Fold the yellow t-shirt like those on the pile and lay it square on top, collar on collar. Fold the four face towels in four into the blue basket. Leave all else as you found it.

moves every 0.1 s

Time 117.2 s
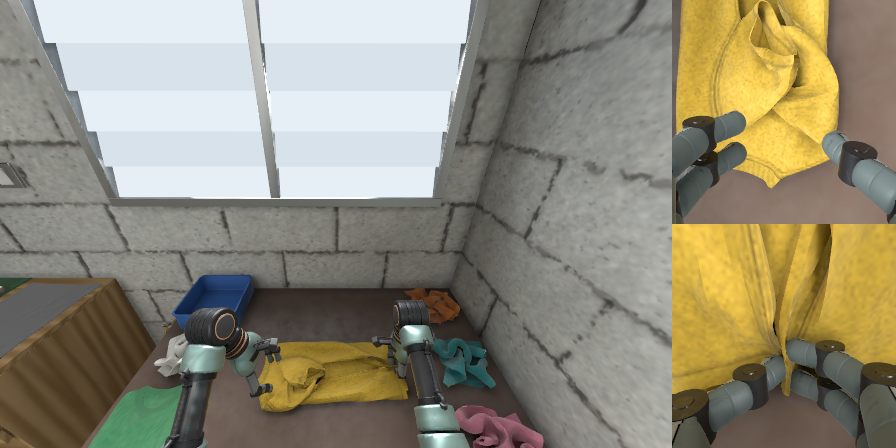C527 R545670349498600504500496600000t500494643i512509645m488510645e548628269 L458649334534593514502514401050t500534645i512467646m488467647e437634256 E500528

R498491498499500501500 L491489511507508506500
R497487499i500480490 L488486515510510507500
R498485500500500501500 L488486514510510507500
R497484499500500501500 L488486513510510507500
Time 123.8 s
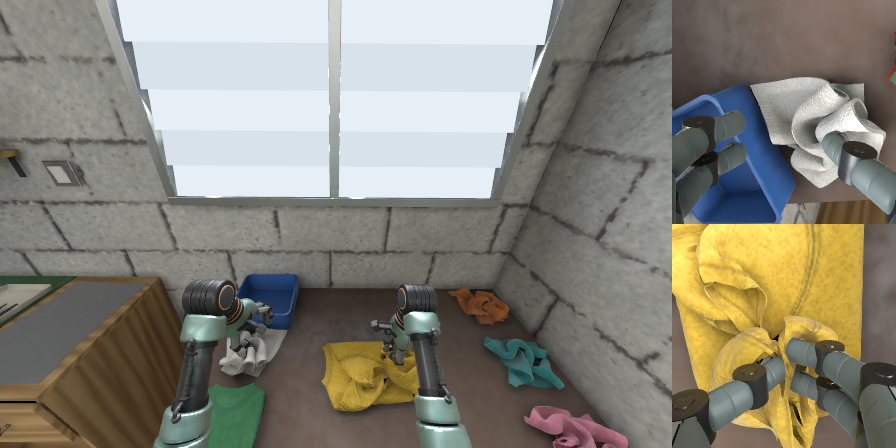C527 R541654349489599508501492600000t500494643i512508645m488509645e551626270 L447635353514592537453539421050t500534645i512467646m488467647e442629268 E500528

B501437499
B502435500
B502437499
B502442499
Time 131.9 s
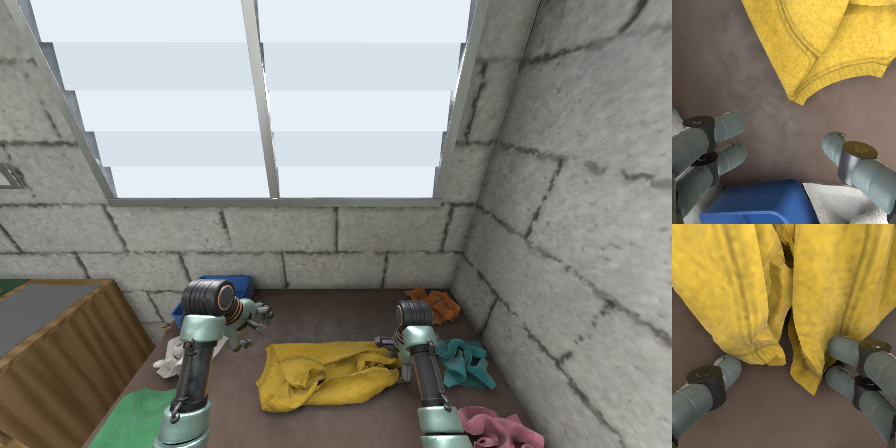C527 R547670348498600504500496600058t500462646i512537646m488536647e549628268 L446634353513592537453539421050t500534645i512467646m488467647e436629268 E500528

hold
Rt500497500i500503500m500504500
Rt500497500
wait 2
Rt500497500i500504500m500503500
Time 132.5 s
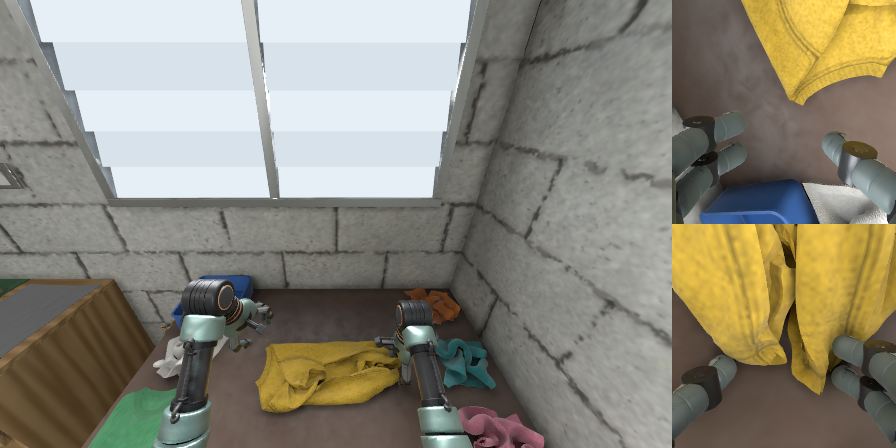C527 R547670348498600504500496600063t500459646i512539646m488540647e549628268 L446634353513592537453539421050t500534645i512467646m488467647e436629268 E500528

Rt500497500
Ri500503500
hold
Rt500497500i500503500m500503500
Rt500497500
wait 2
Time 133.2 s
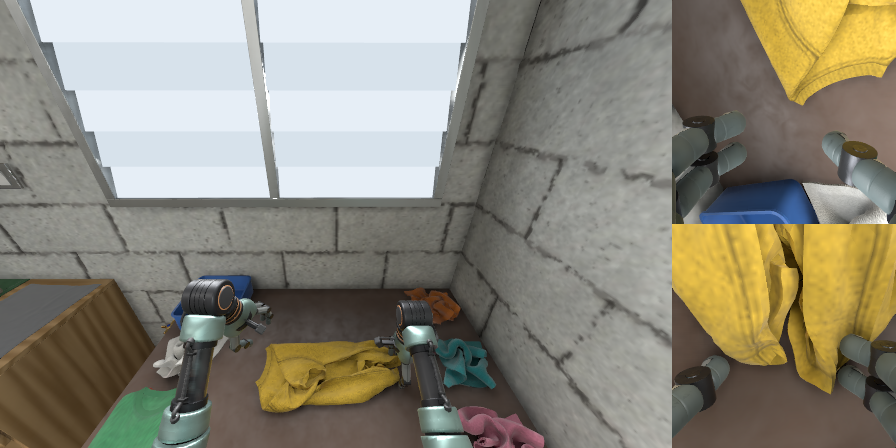C527 R547670348498600504500496600074t500454646i512545646m488545647e549628268 L446634353513592537453539421050t500534645i512467646m488467647e436629268 E500528

Rt500497500i500503500m500503500
Rt500497500i500503500
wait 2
Rt500497500i500504500m500504500
hold
Ri500503500
hold
Rt500497500i500503500m500503500
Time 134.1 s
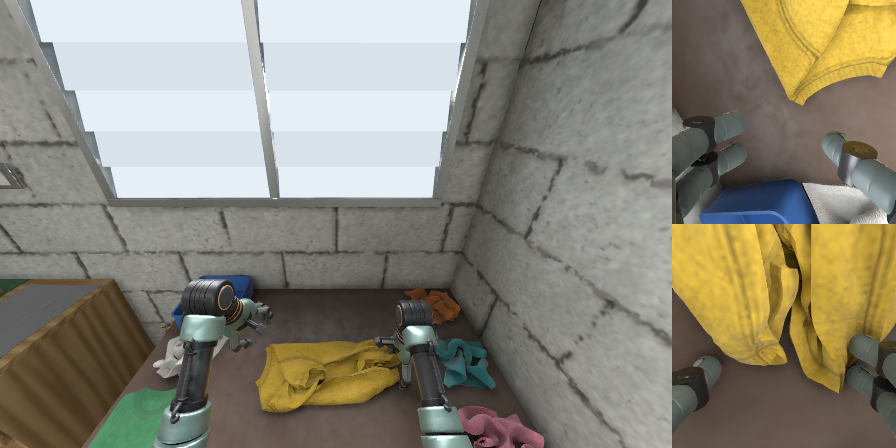C527 R547670348498600504500496600084t500449646i512550646m488550647e549628268 L446634353513592537453539421050t500534645i512467646m488467647e436629268 E500528

hold
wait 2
Rt500497500i500503500m500503500
Rt500497500i500503500
hold
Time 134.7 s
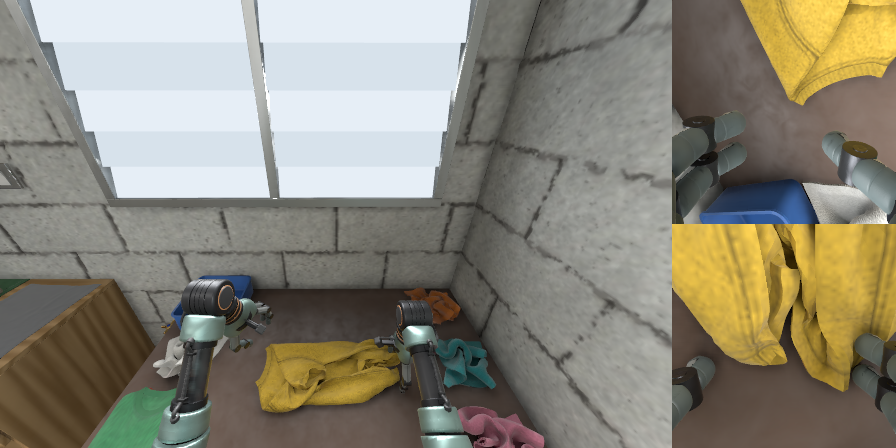C527 R547670348498600504500496600093t500444646i512554647m488555647e549628268 L446634353513592537453539421050t500534645i512467646m488467647e436629268 E500528

hold
Rt500497500i500504500m500503500
hold
Ri500503500
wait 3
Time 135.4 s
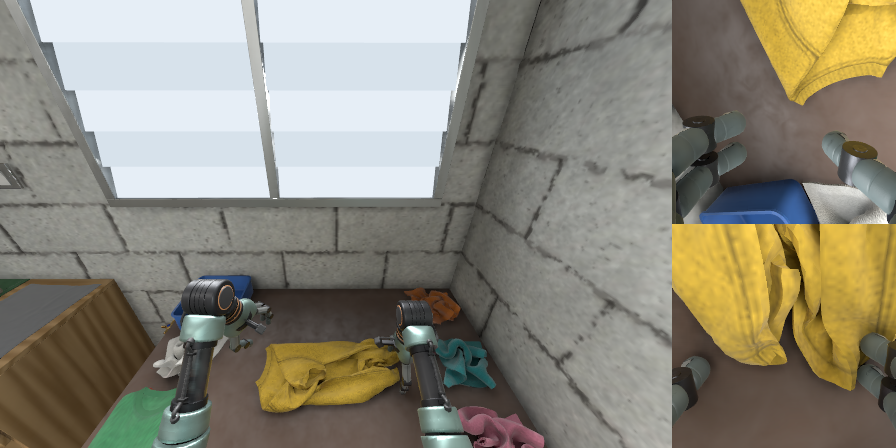C527 R547670348498600504500496600099t500441646i512558647m488557647e549628268 L446634353513592537453539421050t500534645i512467646m488467647e436629268 E500528

R500489498t500504500i500495500m500497500
R499478498
R498473498501499501500i500496500
R498475497t500499500i500499500m500501500
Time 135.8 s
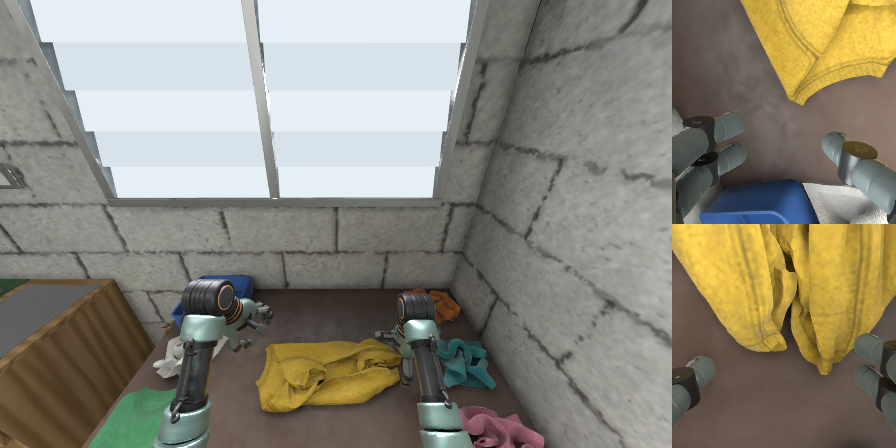C527 R546662347497600505499495600092t500445646i512553647m488555647e548628269 L446634353513592537453539421050t500534645i512467646m488467647e436629268 E500528

R499484497t500506500i500496500m500496500
Rt500501500i500499500m500498500
Rt500505500i500495500m500496500
Rt500512500i500490500m500490500
